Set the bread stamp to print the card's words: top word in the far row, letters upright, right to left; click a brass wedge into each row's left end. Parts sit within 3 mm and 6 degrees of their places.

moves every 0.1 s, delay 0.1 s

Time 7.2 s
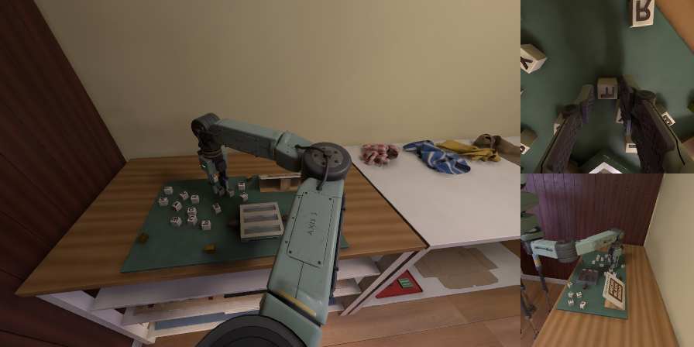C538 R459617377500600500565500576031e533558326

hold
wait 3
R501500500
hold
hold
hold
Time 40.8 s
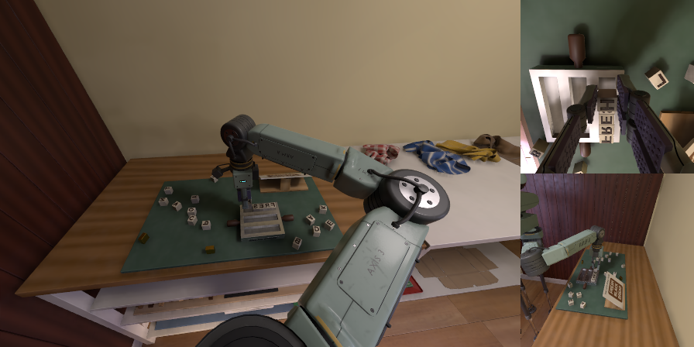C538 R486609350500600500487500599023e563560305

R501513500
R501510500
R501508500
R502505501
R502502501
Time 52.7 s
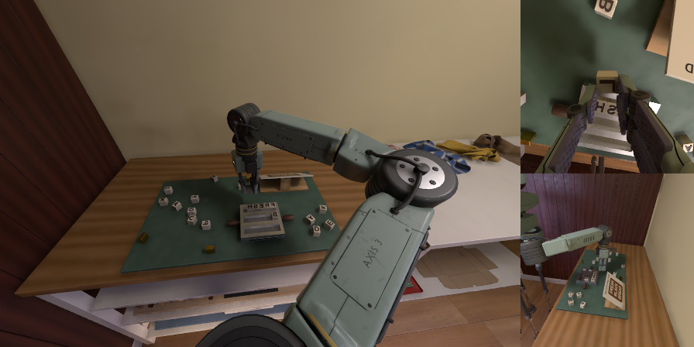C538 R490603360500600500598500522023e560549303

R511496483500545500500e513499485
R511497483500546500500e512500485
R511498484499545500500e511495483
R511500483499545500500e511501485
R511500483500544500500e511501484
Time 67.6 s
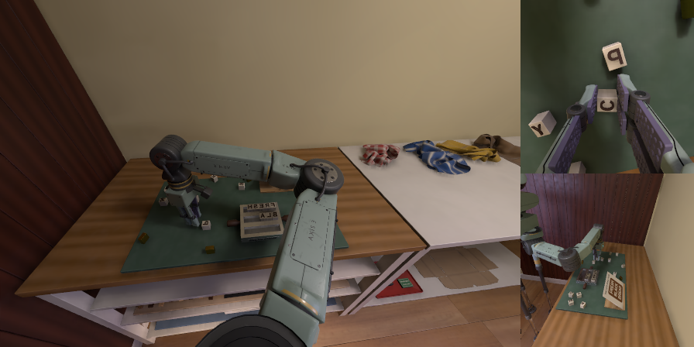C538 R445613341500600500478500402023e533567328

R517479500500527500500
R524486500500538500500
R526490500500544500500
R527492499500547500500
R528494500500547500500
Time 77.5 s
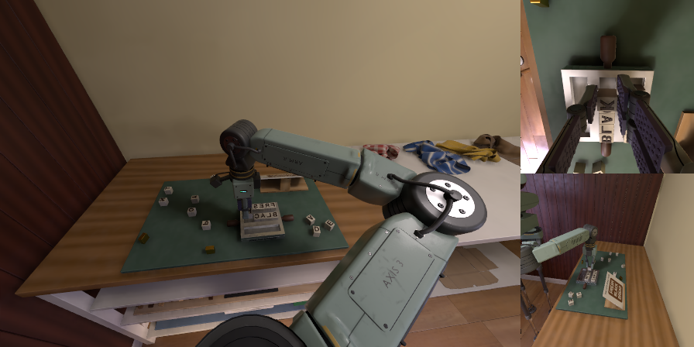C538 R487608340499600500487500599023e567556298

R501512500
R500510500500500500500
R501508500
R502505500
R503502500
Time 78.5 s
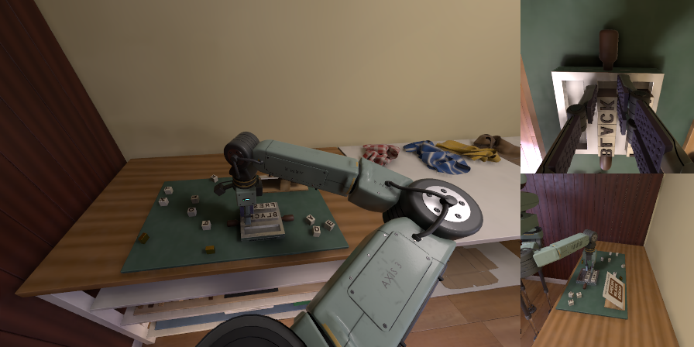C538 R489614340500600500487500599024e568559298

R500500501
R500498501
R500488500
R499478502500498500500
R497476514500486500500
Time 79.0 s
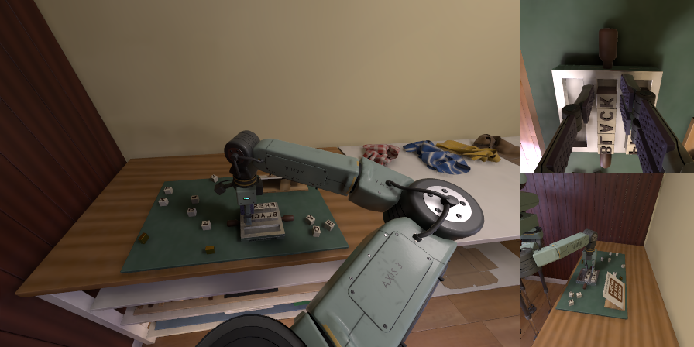C538 R489611340500600500487500599031e568557297

R494480528500473500500
R491487542500462500500
R490494548500456499500
R490500551500453499500e473502528
R490505551501452500500e473498524
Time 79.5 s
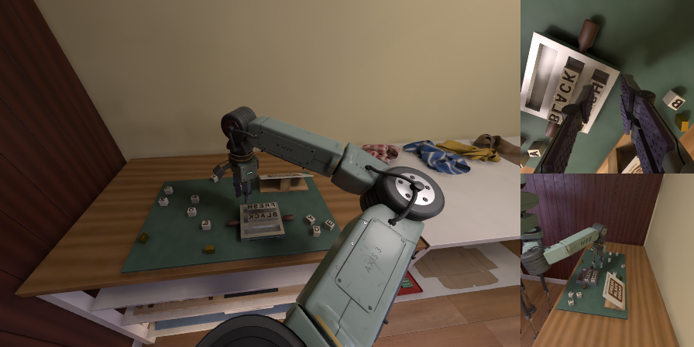C538 R485603358500600499434501575031e557559311

R490508552501452500500
R490512549501454500500
R492516541501462500500
R495518527502474500500
R498511513502487500500
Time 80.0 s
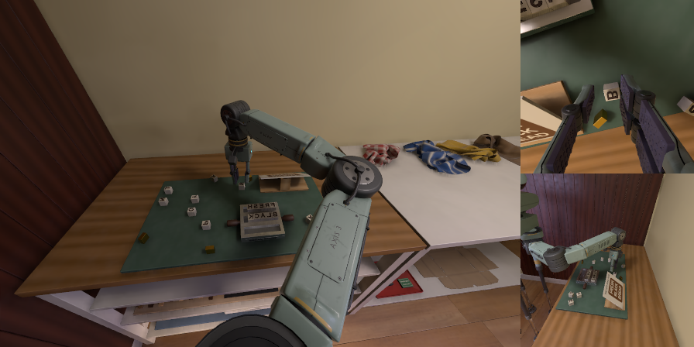C538 R480608382500600498400500508031e544564322

R499505505
R500501501501499500500
hold
hold
R500507500
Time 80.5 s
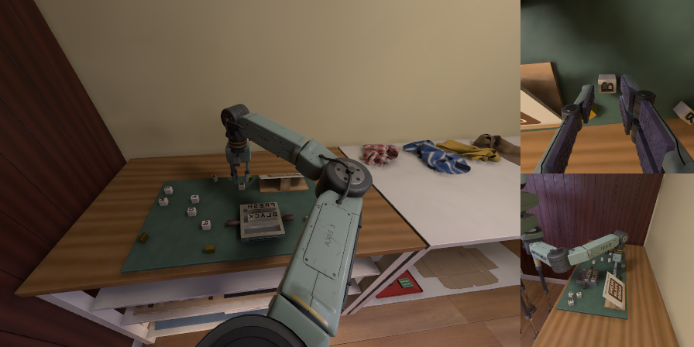C538 R480611384500600500400500500031e544565322

R500513500500499500500
R500516500
R500514500
R500509500
hold
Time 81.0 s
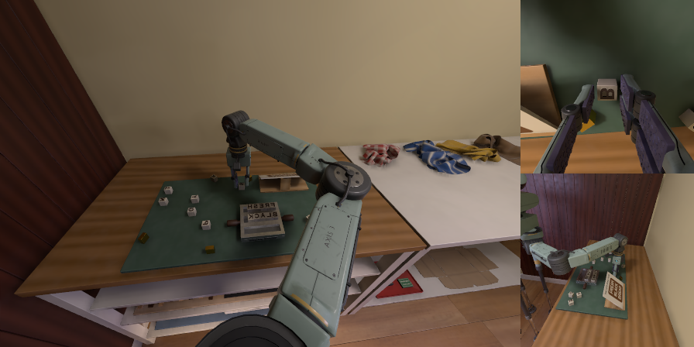C538 R480617384500600500400500499031e545568322

hold
hold
R500500500500500500469
hold
hold
hold
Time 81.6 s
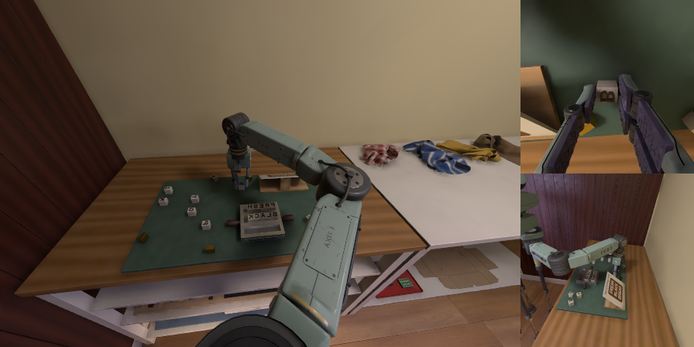C538 R480617384500600500400500499024e545568322

hold
hold
hold
hold
R500491500
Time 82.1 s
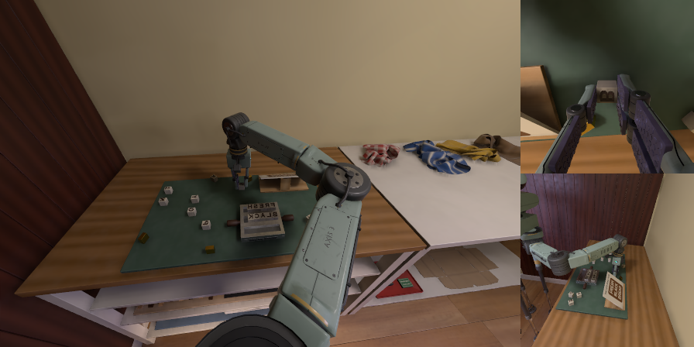C538 R480617384500600500400500499023e545568322

R500476500
R504468493500505500500
R511472481500515500500
R520480468500526500500
R526485458500534500500
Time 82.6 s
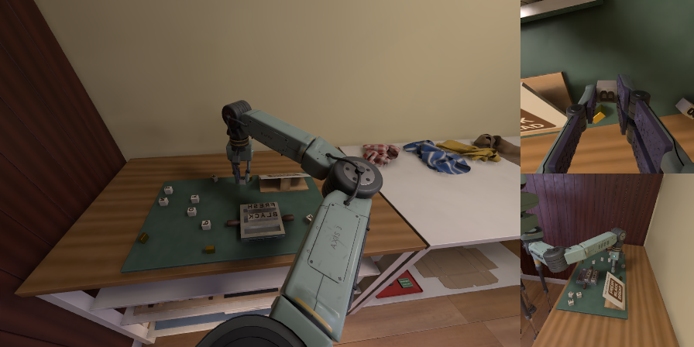C538 R484605377500600501402500519023e550561317

R529490453499538500500
R531493450499540500500
R531496450499540501500
R531498449499541501500
R530502450498540501500
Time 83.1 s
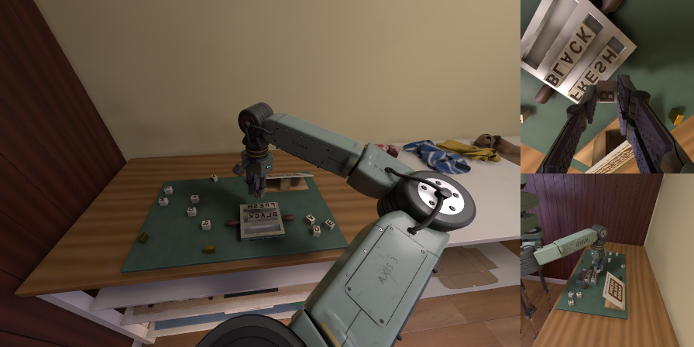C538 R498601354500600502432499574023e566556300

R531506449498541500500
R526508457499535500500
R519511469499526500500
R510511482499515500500
hold
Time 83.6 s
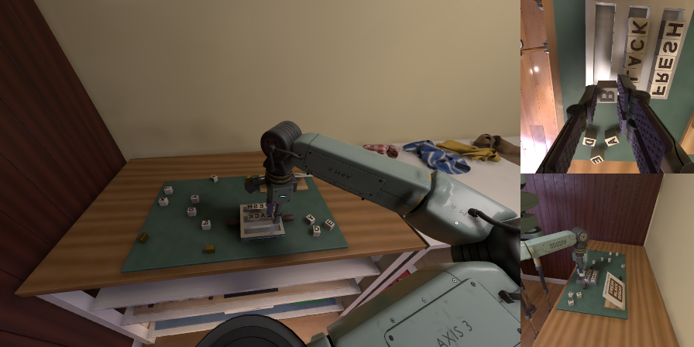C538 R511606333500600501487499599023e579553273

hold
hold
R501507500
R501513500500501500500
R501515500
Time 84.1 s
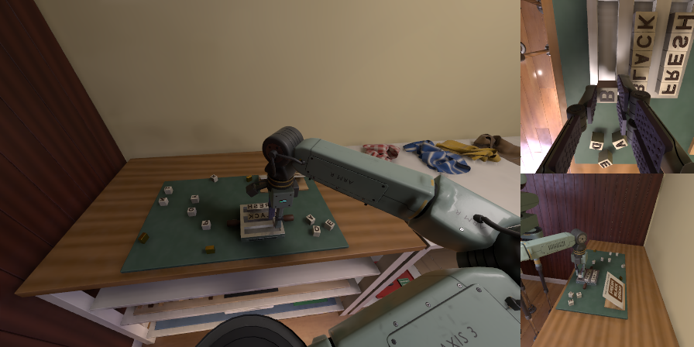C538 R512609332500600500488500599023e580555273

R501512500
R501510500
R501508500
R501505500
R502502500
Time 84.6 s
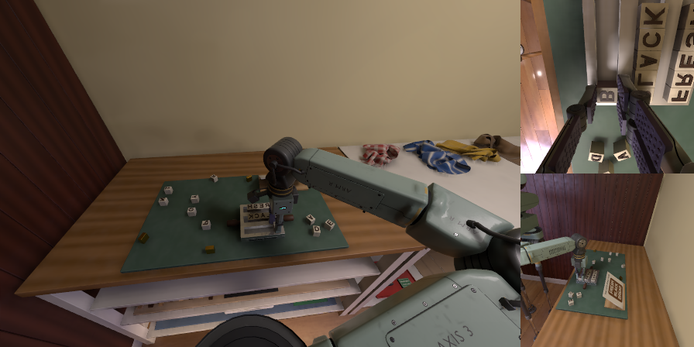C538 R512614332500600500489500599023e580557273

hold
hold
R501500500500500500510
R501500500500500500508
hold
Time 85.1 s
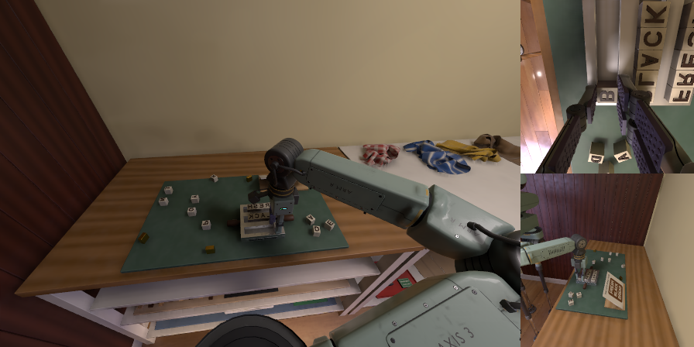C538 R513614332500600500489500599028e581557273

hold
R500498500
R500488500
R498478502500502500500
R489478513500512500500
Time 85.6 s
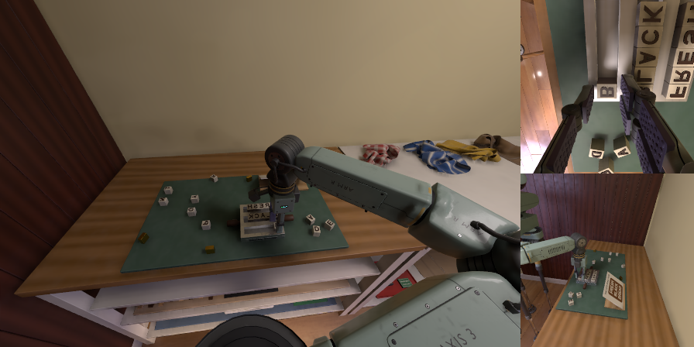C538 R513610332500600500489500599031e580556272

R477483525500525500500
R467489536500536500500e474483545
R461492542500542500500e471492552
R458496546500545500500e467501556
R458499545500545500500e464498549
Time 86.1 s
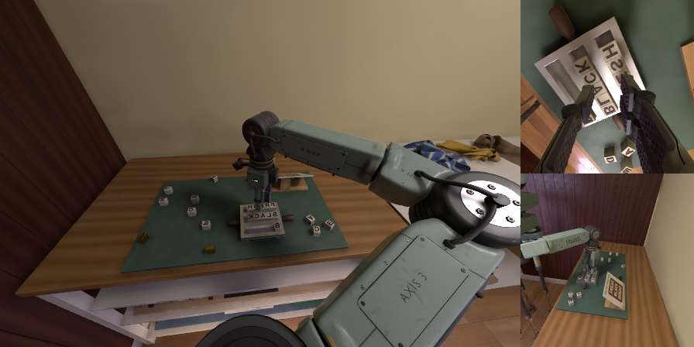C538 R496603351500600499550500587031e566548295

R457500545501546500500e461503548
R459500544501546500500e460504543
R458502545501546500500e456501538
R459504545501545500500
R458505546502546500500
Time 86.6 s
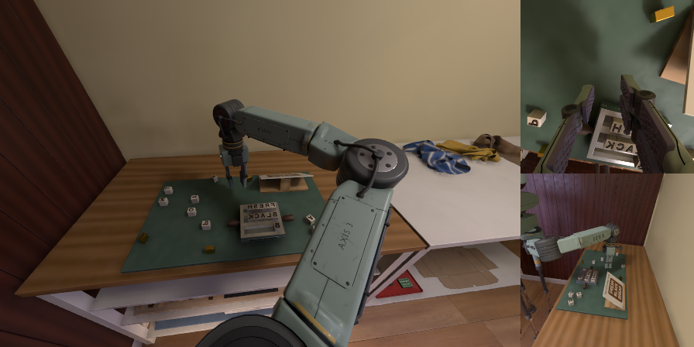C538 R474604374500600499598500522031e543548317

R458506546502547500500
R459509545501545500500
R461511543501543500500
R468513535501536500500
R479514524502525500500
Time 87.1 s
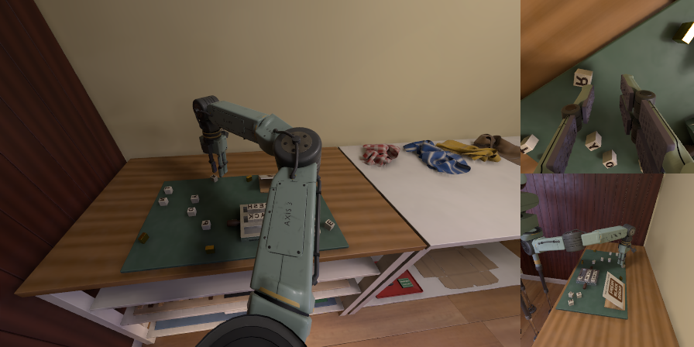C538 R453608396500600499585499448031e514551330

R490510513502513500500
R497505505
hold
hold
hold
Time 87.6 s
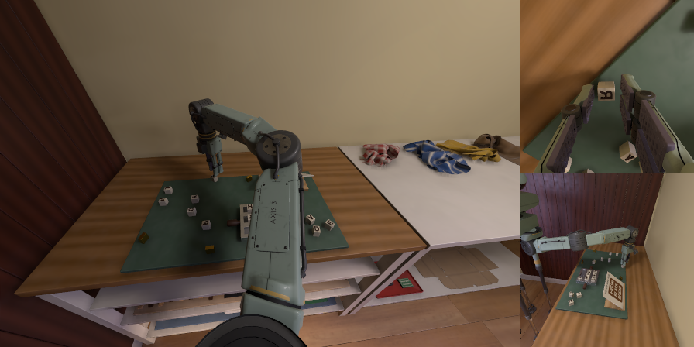C538 R450610399500600500579500438031e510553332

R500507501500498500500
R499514501500497500500
R499517501
R500514500
R500508499
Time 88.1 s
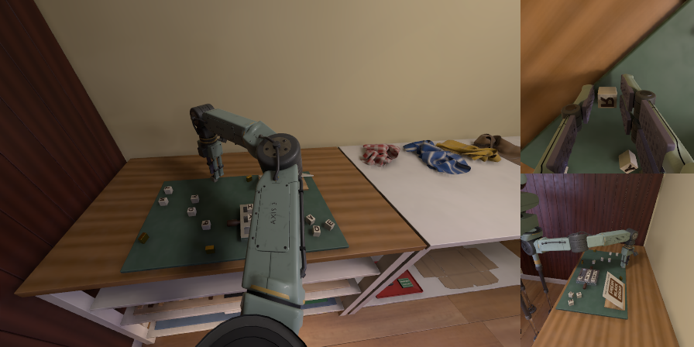C538 R450616399500600500580500440031e510555332

R500503500
hold
hold
R500500500500500500469
hold
hold
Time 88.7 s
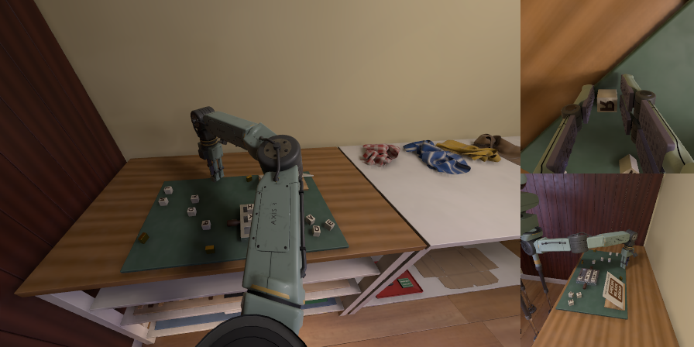C538 R450617399500600500580500440027e511556332

hold
hold
hold
R500497500
R500484500
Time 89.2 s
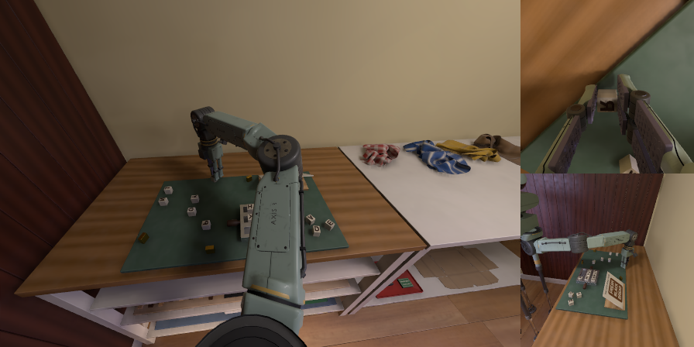C538 R450617399500600500580500440023e511556332

R502471498500498500500
R510470487500487500500
R520478474500475500500
R529485463499464500500
R533489457499458500500
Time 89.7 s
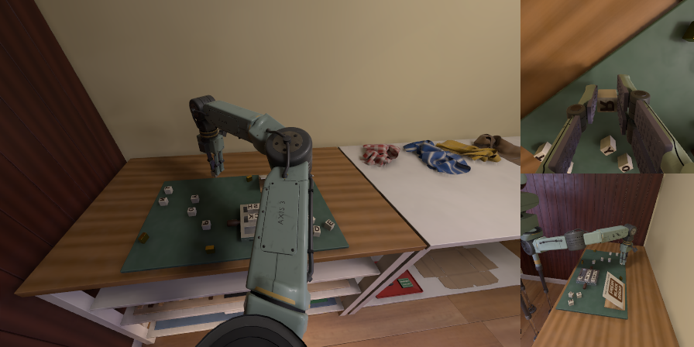C538 R456605392500600501592500461023e522548327

R536493454499455500500
R537494453499454500500
R536496453498454500500
R536497453498454499500
R536498453499454499500
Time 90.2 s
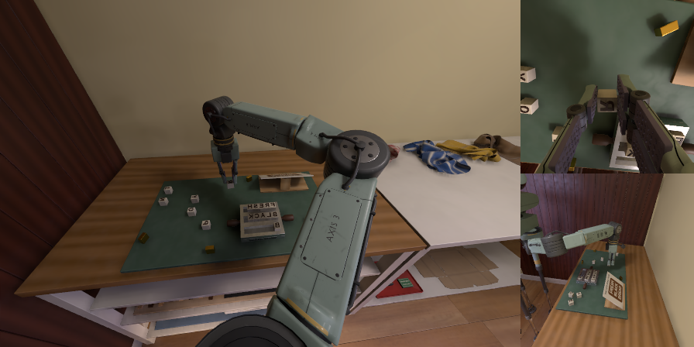C538 R474602368500600501591500541023e549547312

R536500454499455500500e542517470
R537501453499454500500
R536503453498454500500
R536505453498454499500
R534507456499456499500e531513457
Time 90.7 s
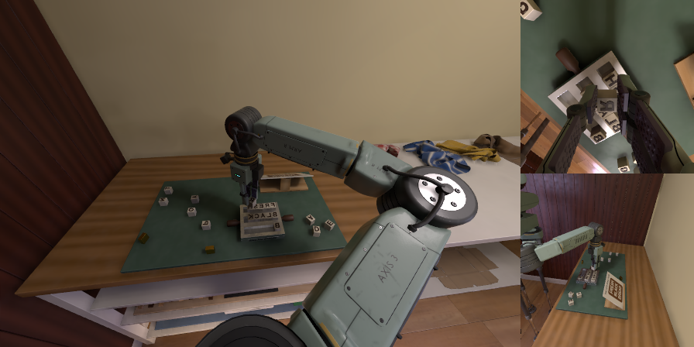C538 R493602344499600501533499594023e570558294

R527510465499465500500e524507461
R518510476499477500500
R508507489499488500500
R503503496
hold
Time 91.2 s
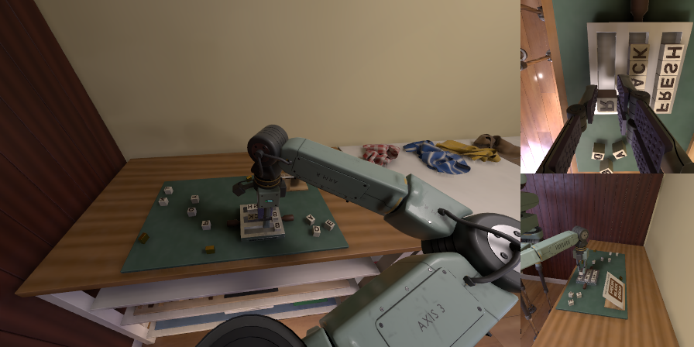C538 R503606331500600500487500599023e578561282

hold
R500507500
R500514501
R500515501
R501513500
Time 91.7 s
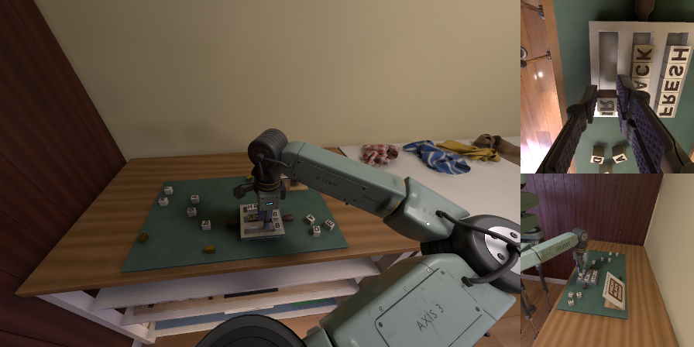C538 R503610331500600500488500599023e578563283

R501510500
R501508500
R502504500
R503501500
hold
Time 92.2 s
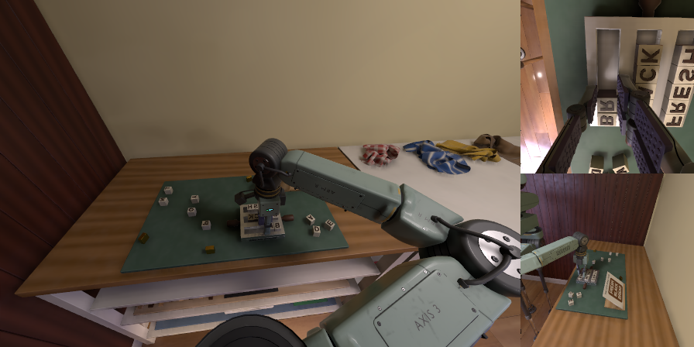C538 R504614331500600500488500599023e579565282

hold
R501500501500500499510
R501500500500500499508
hold
R500500500
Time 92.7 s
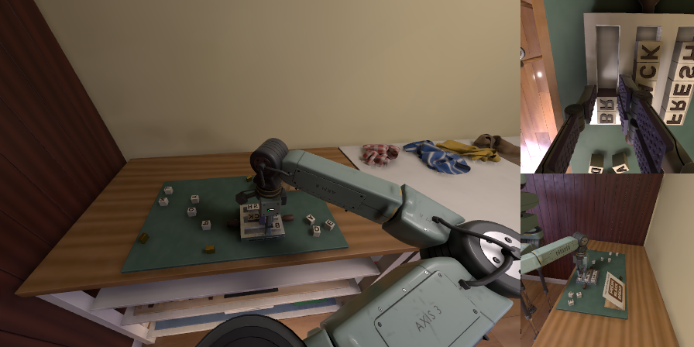C538 R504614331500600500488500599030e579565282

R500498500
R500489500
R503479500
R517476502500495500500e502480483
R534480505500489500500e507484471
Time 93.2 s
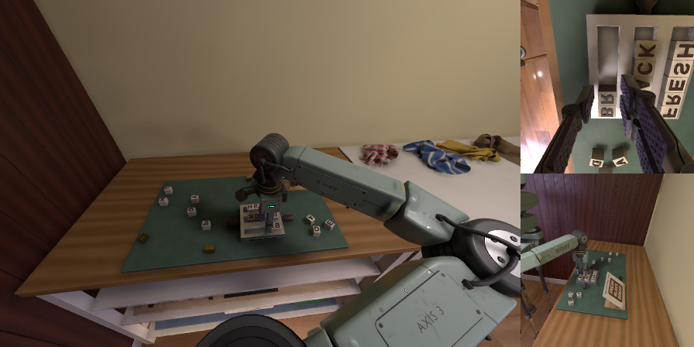C538 R506608331500600500487500599031e579561279

R550487507500484500500e510490462
R560494509500481501500e511500461
R565500509500480500500e508497461
R565504509500479500500e507501466
R563508509500480499500e506509476
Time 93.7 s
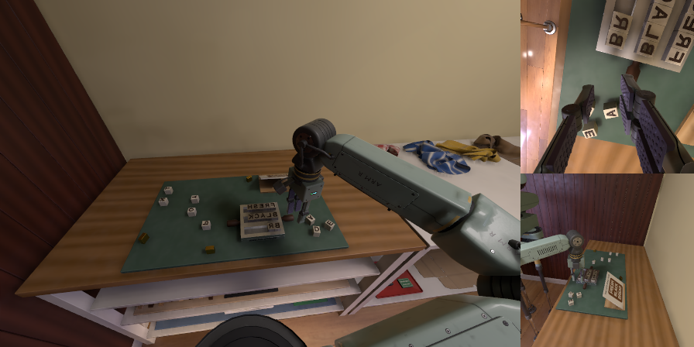C538 R534604335499600500457500590031e584558260

R561512509500481499500e503502480
R547516506500485499500e501499486
R532516504501489499500
R515511503
R505505501500498499500
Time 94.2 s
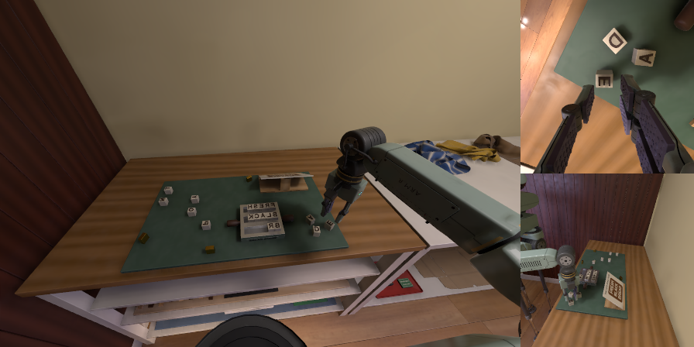C538 R558610339499600500435499576031e585562253

hold
hold
R499506500500499500500
R498513501500498500500
R498517500
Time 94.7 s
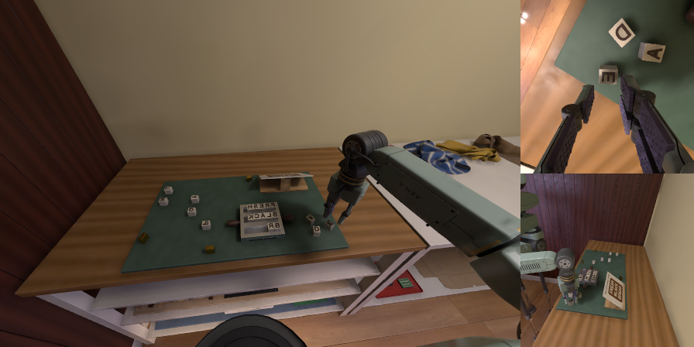C538 R559612339500600500433500575031e586563254

R499514500
R500508500
R500503500
hold
hold
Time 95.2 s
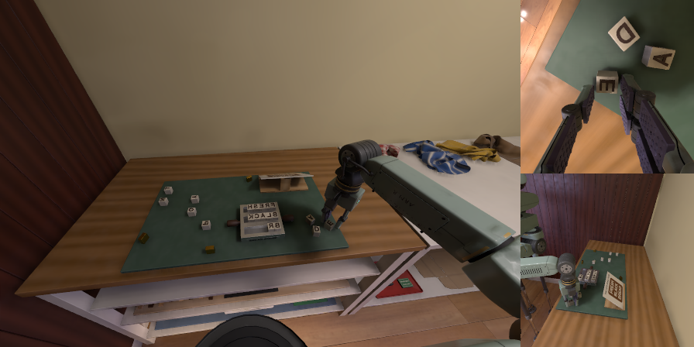C538 R558617339500600500433500574031e586565253

R500500500500500500469
hold
hold
hold
hold
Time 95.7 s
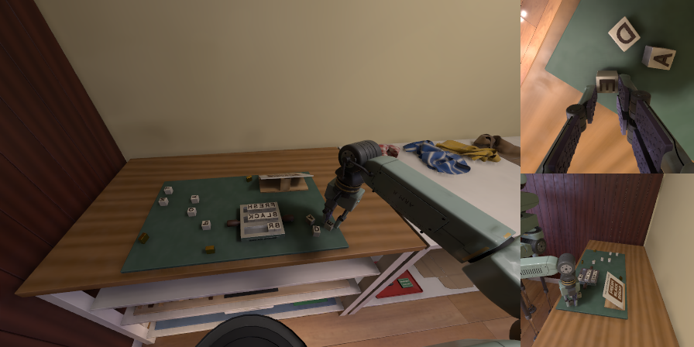C538 R558617339500600500433500574023e586565253

hold
hold
hold
R500497500
R500484500
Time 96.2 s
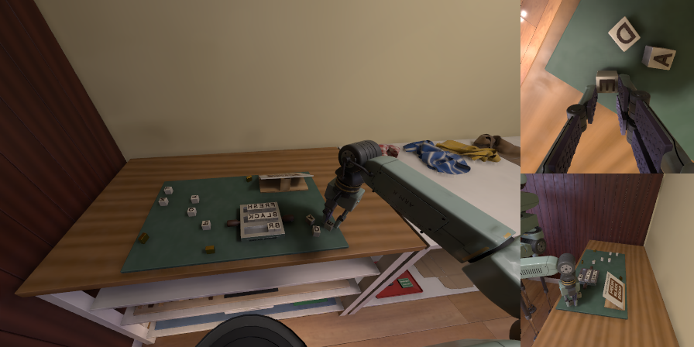C538 R558617339500600500433500574023e586565253

R499472500500502500500
R493472499500514500500
R485480498500527500500
R479487497500538500500
R475490497500544500500
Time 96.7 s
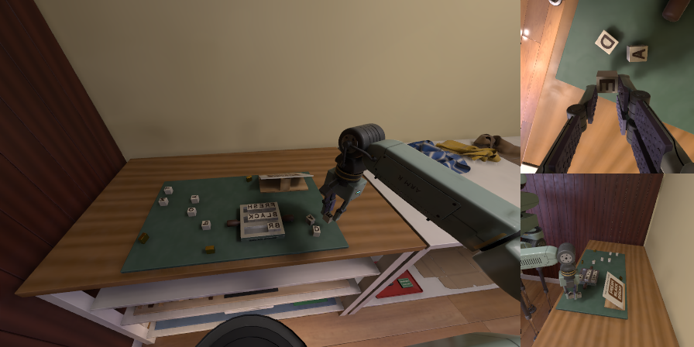C538 R553606338500600500461500592023e584556254

R474493497500546500500
R474495497500546501500e494484504
R475496496500546501500e497493505
R475496496500547501500e499499507
R475496496500547500500e498497508
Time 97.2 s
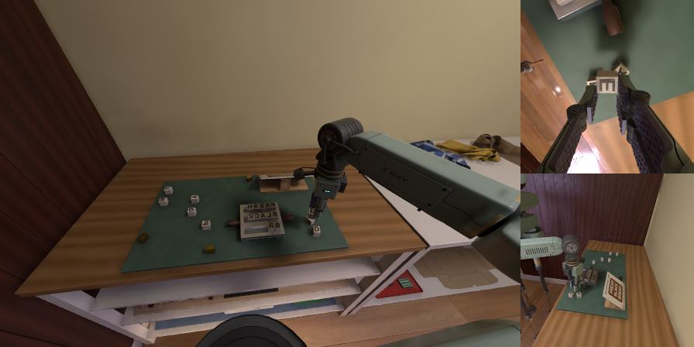C538 R539603336500600500543500590023e581549257

R475497497500547500500e498498510
R474498497500547500500e498498511
R475499497500546501500e499503512
R475499497500547501500e497497511
R474499496500548501500e497499513
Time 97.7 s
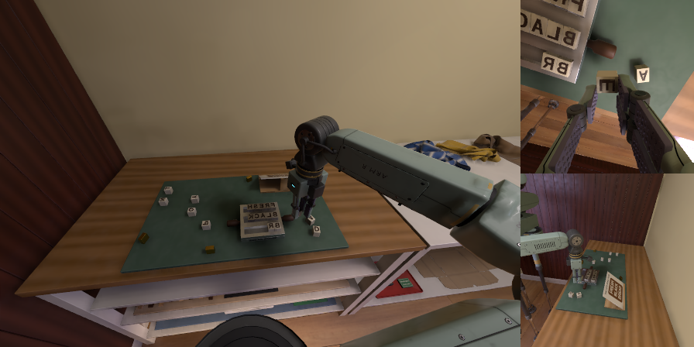C538 R526602334500600500596500528023e580548262

R474499496500547500500e496498514
R474500497500547500500e496500516
R475501497500547500500e497502517
R475501496500547501500e496501516
R475502496500547501500e495501517
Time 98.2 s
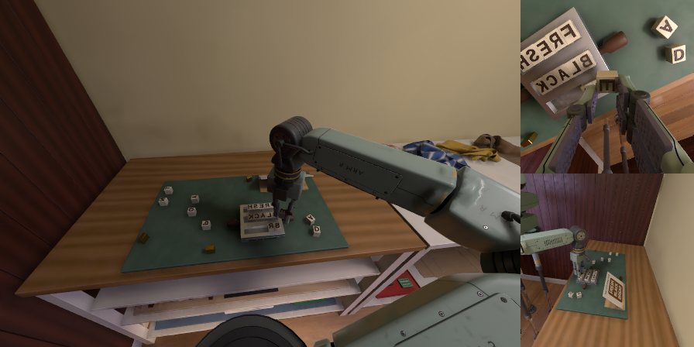C538 R513602332500600500585500447023e578548270

R474503497500548500500e494501519
R474505497500547500500e493499519
R475506496500546500500e494504520
R481507497500536501500e495503515
R487509498500525501500e496500509
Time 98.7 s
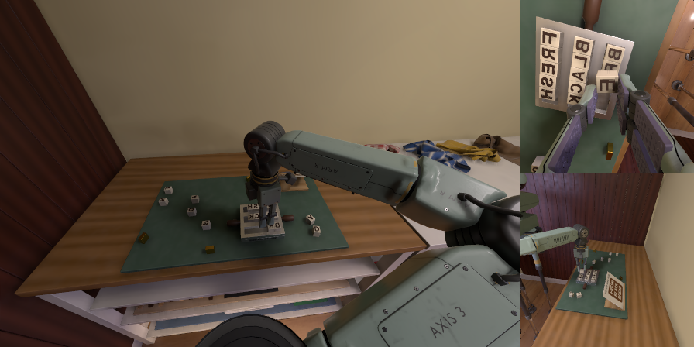C538 R500604331500600500522500403023e575548280

R493507499500513501500
hold
R500500501500501500500
hold
R500501500
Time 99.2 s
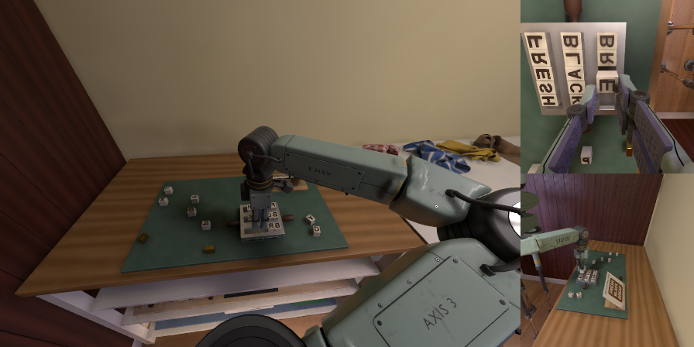C538 R498606331500600500511500401023e574547281

R500506500
R500512500
R500514500
R501513500
R501509500
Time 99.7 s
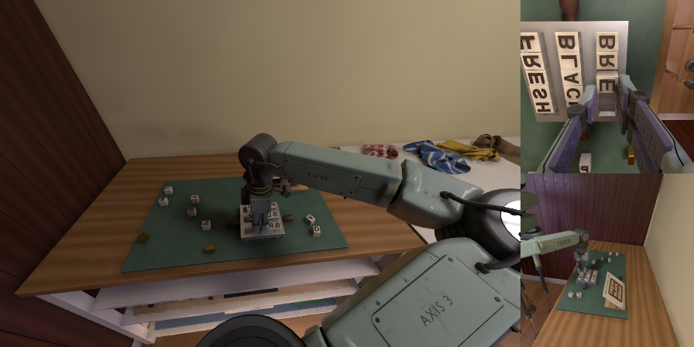C538 R498611331500600500511500401023e574549281

R501508500
R502505500
R503502501
hold
hold
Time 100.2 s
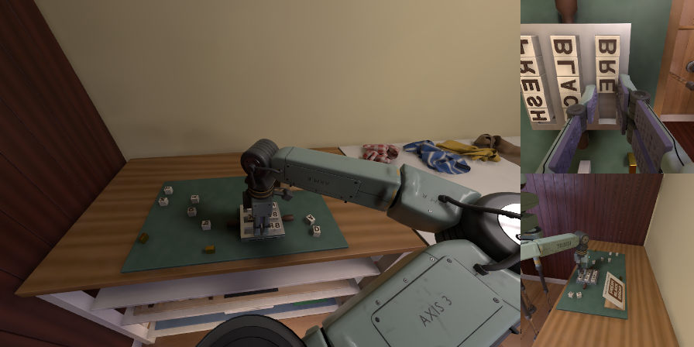C538 R499614331500600500511500401023e575550281

R501500500
hold
R501500500500500500510
R501500500500500500508
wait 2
R499498500
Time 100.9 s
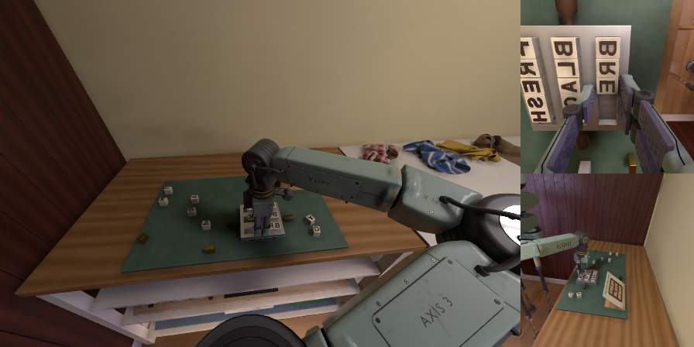C538 R500614331500600500511500401031e575550281

R499488500
R502478500
R514476504500496500500
R528480508500492500500
R541488512500488500500
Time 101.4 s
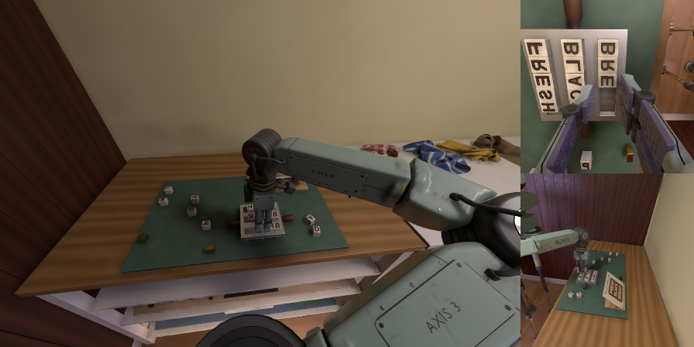C538 R503606332500600500515500401031e576549277

R550494514500485500500e514520480
R553500515500484499500e513523482
R554504516500484499500
R554509516500484499500
R550513515500485499500
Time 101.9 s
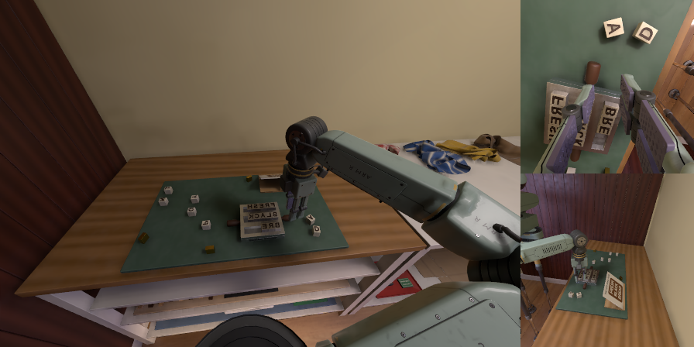C538 R529604339499600500540500409031e583559267

R538516511500489499500
R525516507500493499500
R512511504501496499500
R504504502
hold
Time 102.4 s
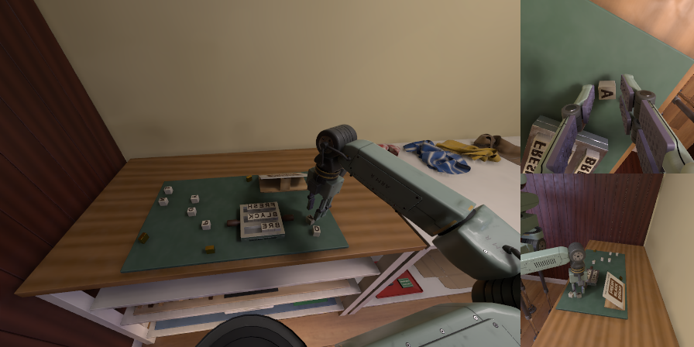C538 R544610344500600500554500416031e584564264

R500500500500500500500
hold
R500501500
R499504500
R499509500
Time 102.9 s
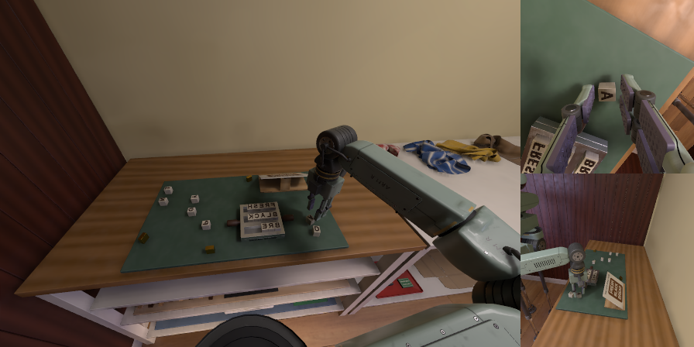C538 R544611344500600500554500416031e584565264

R499515500
R500518500
R500513500
hold
hold
